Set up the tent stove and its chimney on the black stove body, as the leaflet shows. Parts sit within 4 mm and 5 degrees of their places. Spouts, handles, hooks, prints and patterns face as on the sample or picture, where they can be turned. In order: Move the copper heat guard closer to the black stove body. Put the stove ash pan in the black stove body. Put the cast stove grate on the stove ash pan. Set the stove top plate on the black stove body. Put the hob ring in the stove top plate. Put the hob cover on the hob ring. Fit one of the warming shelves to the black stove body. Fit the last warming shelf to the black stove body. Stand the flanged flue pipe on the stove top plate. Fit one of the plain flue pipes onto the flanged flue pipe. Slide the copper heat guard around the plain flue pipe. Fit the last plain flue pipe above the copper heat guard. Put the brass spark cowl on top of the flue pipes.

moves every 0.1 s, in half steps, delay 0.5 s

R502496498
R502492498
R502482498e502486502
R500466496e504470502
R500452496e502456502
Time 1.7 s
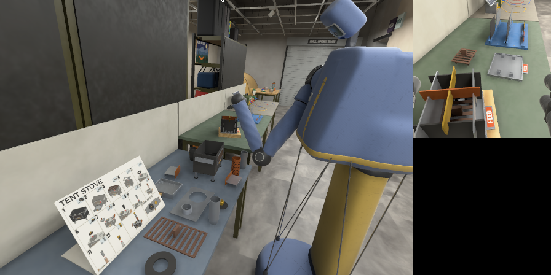C520 R575588679509542590599509486153t500408677i515590678m485590678e596635539

R502444496e494450504
R502440498e490450505
R502446498e494454506
R502454498e500458504
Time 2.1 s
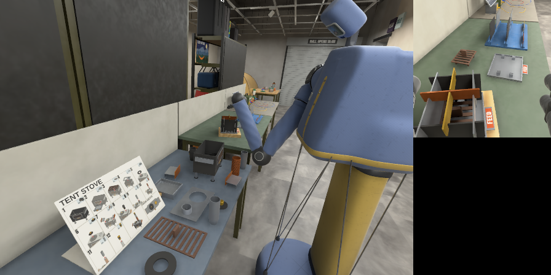C520 R574585680509542590599509486153t500408677i515590678m485590678e595631540

R502454498e500458502
R502454496e502458502
R502454496e502458502
R502454496e502458502
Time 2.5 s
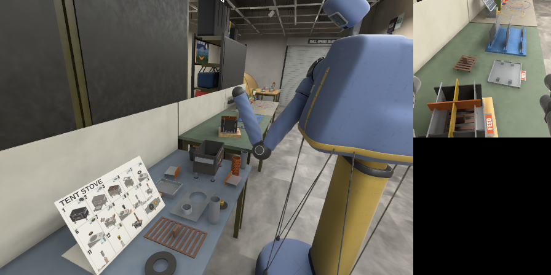C520 R575574679509542590599509486153t500408677i515590678m485590678e594621540

R500456498e502458502
R500464498e510462501
R502478498e512476501
R502490496
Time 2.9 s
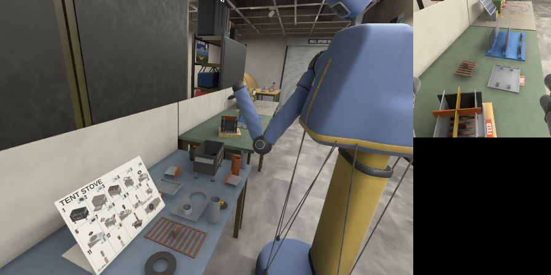C520 R575565679509542590599509486153t500408677i515590678m485590678e594612540

hold
hold
hold
hold
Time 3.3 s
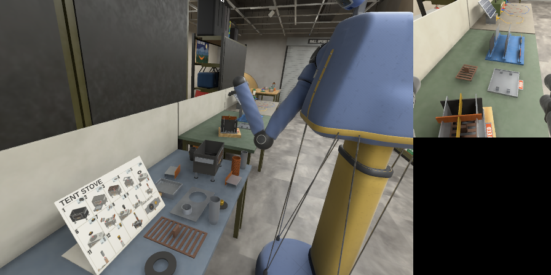C520 R575558680509542590599509486153t500408677i515590678m485590678e596605539

B500502499
B501508498
B503516496
B504525493
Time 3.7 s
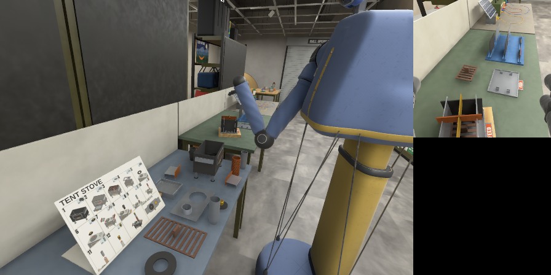C520 R574558679509542590599509486153t500408677i515590678m485590678e596605539

B505534491
B507542489
B509549487
B510556485
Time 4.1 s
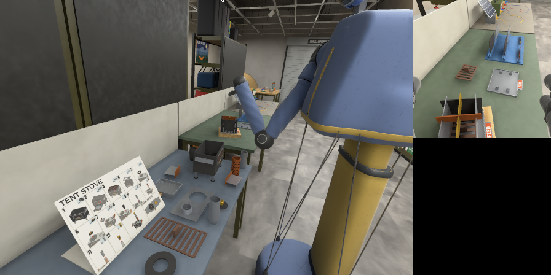C520 R575559678509542590599509486153t500408677i515590678m485590678e595605536

B510561484
B511566483
B511569482
B512571481
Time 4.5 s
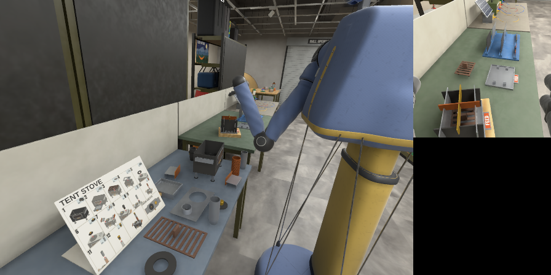C520 R574558664512542590598509482153t500408677i515590678m485590678e590604523

B512572481
B512572481
B512571481
B512569482
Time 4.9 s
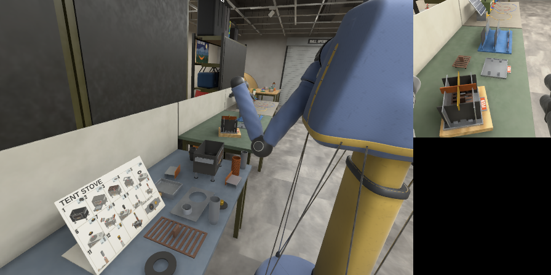C520 R572558644517542589597509478153t500408677i515590678m485590678e581605502

B512566483
B511562484
B509556485
B508549487
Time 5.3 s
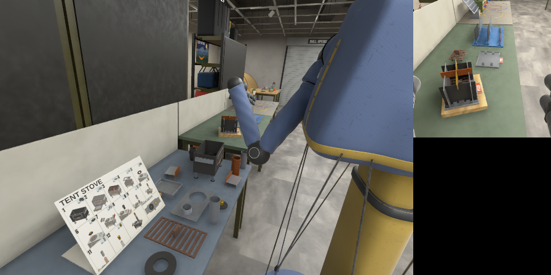C520 R569558621522542588596509472153t500408677i515590678m485590678e570605480

B507543489
B506535491
B504526493
B503517495
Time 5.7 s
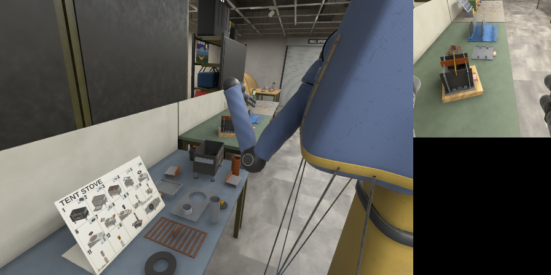C520 R565558602526542587594509468153t500408677i515590678m485590678e560605460

hold
hold
hold
hold
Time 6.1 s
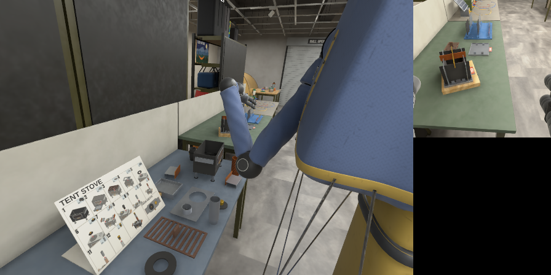C520 R563558590528542586593509465153t500408677i515590678m485590678e553605449

hold
hold
hold
hold
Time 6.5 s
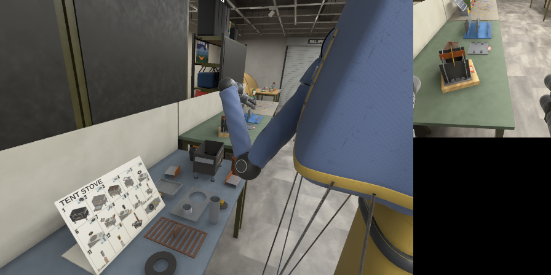C520 R563559590529542586593509465153t500408677i515590678m485590678e552605448

hold
R502494498
R500488496e500490502
R500480496e502484502
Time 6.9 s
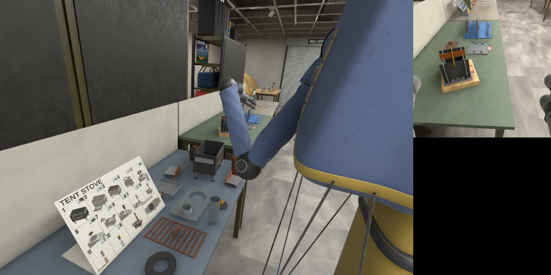C520 R562558589529542586593509465153t500408677i515590678m485590678e552605448

R500482496e502486502
Re502494504
hold
hold
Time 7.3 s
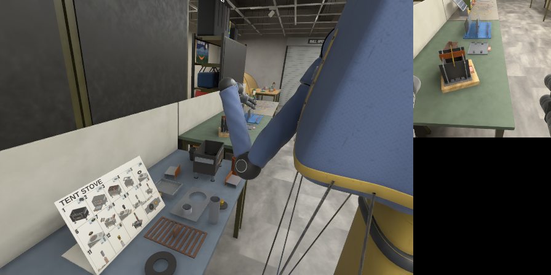C520 R562558589529542586593509465153t500408677i515590678m485590678e552604448

hold
hold
hold
hold
R500494496
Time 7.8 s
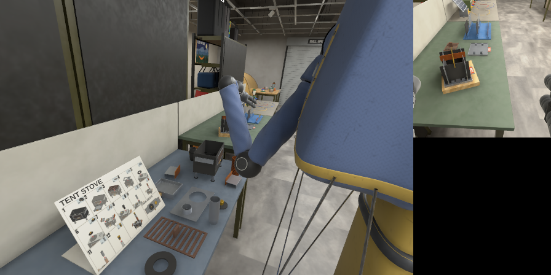C520 R562556589529542586593509465153t500408677i515590678m485590678e552602448

R500494498500498498500
R500492500502498496500
R502492500502498496500
R502490500502498496500e509504511
R500488500502498496500e511506515
R500488502502498494500e513506517
R500488502503498492500e513506515
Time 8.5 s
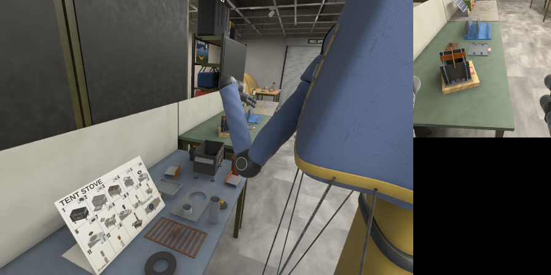C520 R562555589528541586594508466153t500408677i515590678m485590678e553602448

R500486502503496492500e515506515
R498484502503496492500e515506517
R498482504503496490500e517506519
R498484504503496490500e519508519
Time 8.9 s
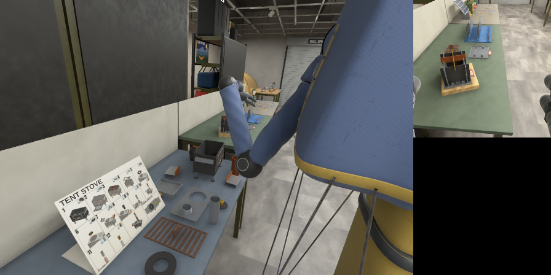C520 R562554590528539587594506467153t500408677i515590678m485590678e555603450

R498482504505494488500e523508520
R498480504505494488500e523510520
R498480506505494486500e525510522
R496480506505494486500e526510524
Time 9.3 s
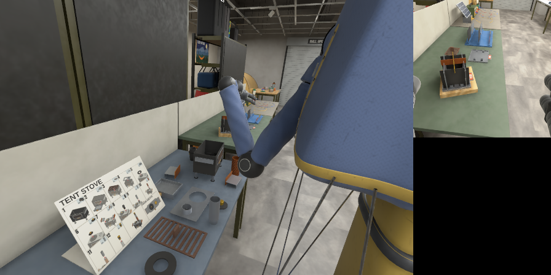C520 R562551591529536589595500469153t500408677i515590678m485590678e557605453

R496480504505494486500e528510524
R496478504505494484500e528508524
R494478504505494482500e530510526
R492478503505492482500e534510528
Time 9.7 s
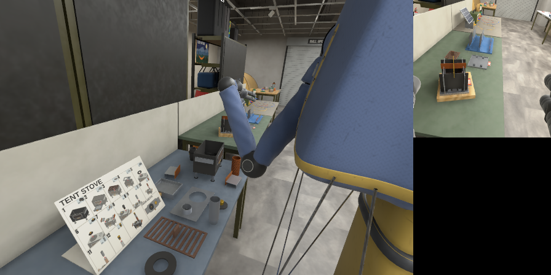C520 R561548593528532590596493472153t500408677i515590678m485590678e562606456

R490478503505492482500e536510529
R490478503505492482500e536508529
R490478503505492480500e538508531
R488478501505492478500e540510531
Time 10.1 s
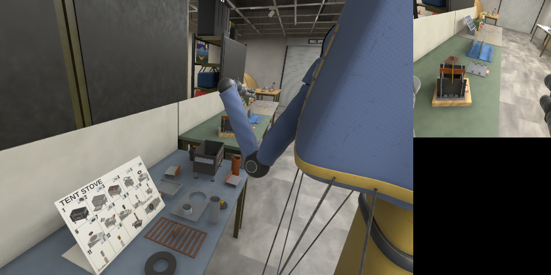C520 R560544595528526592596483476153t500408677i515590678m485590678e567609460

R486478501506492476500e542508533
R484480501506492476500e544508533
R484480499508492476500e548508533
R484480497508492476500e550508533
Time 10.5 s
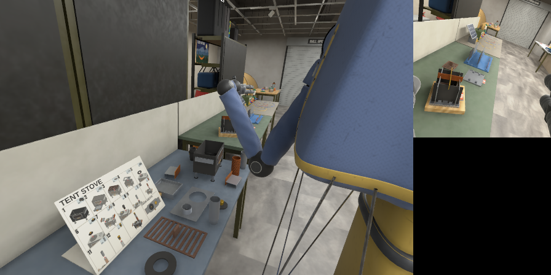C520 R557541596526519595594471480153t500408677i515590678m485590678e574610465

R482482497508492474500e550506535
R482482497508492472500e552504536
R478484495506492470500e552502536
R478486495506492470500e556500538
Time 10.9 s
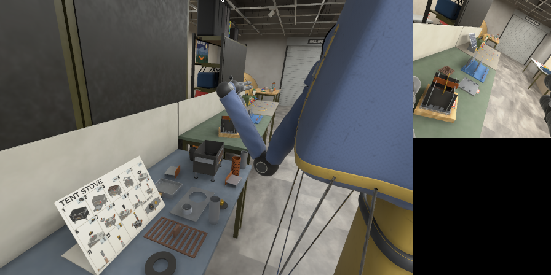C520 R554537597523512596588456484153t500408677i515590678m485590678e583612471

R476490492508490470500e558502538
R477492490508490468500e560502538
R475492490508492466500e559498540
R475494488508492466500e561492540
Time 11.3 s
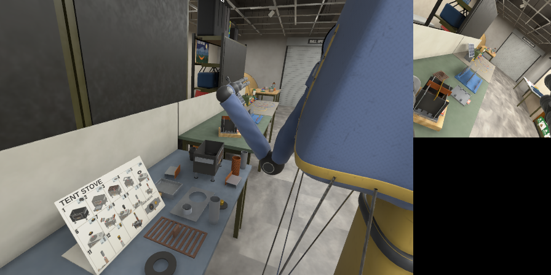C520 R550533597520503598579440486153t500408677i515590678m485590678e593613478

R475500488508490466500e563492540
R477504488508490466500e565492541
R479504489508492466500e565490543
R481508489508492466500e567486541
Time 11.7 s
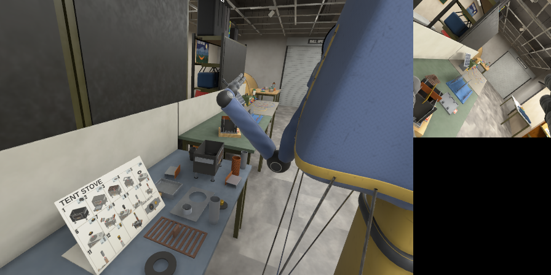C520 R544532596513494599564425487153t500408677i515590678m485590678e604613485

R481512489506490464500e571484541
R485514489507490462500e573482541
R489516491507492462500e573478543
R489520491508492464500e573476543
